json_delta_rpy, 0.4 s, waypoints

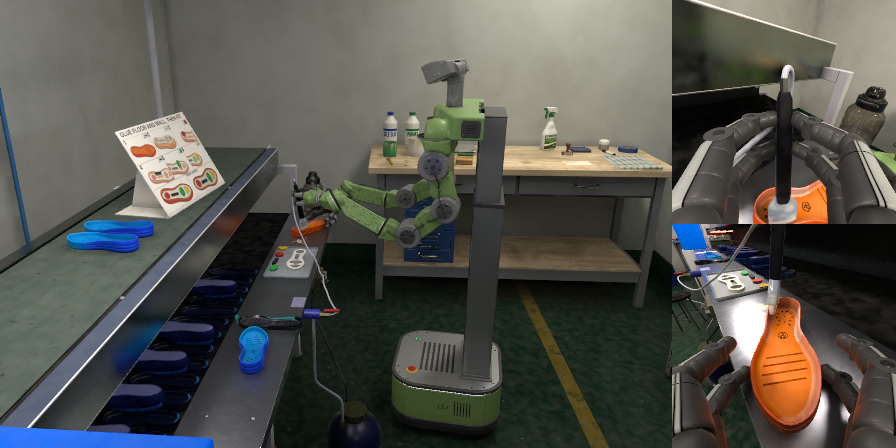R 606 -95 31, 36 87 -35, 92 -39 0, 103, tips 18 -57 146, 18 62 147, -18 47 147, -18 -45 147. L 653 23 181, 79 -60 -12, -59 -80 10, 9, tips 19 12 145, 18 -13 145, -18 -13 145, -18 14 146. Base. Camera -47 2258 869, 22 -92 -33, -97 -23 -1

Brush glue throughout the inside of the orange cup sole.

{"right": {"position": {"x": 0.2, "y": -0.1, "z": 0.0}, "rotation": {"roll": -0.1, "pitch": 0.0, "yaw": 0.0}, "thumb": {"thumb_x": 0.0, "thumb_y": -0.2, "thumb_z": 0.0}, "index": {"index_x": 0.0, "index_y": -0.7, "index_z": -0.1}, "middle": {"middle_x": 0.0, "middle_y": -2.4, "middle_z": 0.0}, "ring": {"ring_x": 0.0, "ring_y": 1.9, "ring_z": 0.0}}, "left": {"position": {"x": -15.0, "y": -29.4, "z": -0.9}, "rotation": {"roll": -5.5, "pitch": 2.9, "yaw": -0.7}, "grip": 0.00, "thumb": {"thumb_x": -0.1, "thumb_y": -22.5, "thumb_z": -12.0}, "index": {"index_x": 0.0, "index_y": 34.1, "index_z": -20.2}, "middle": {"middle_x": 0.0, "middle_y": 32.3, "middle_z": -18.6}, "ring": {"ring_x": 0.0, "ring_y": -32.6, "ring_z": -18.8}}}
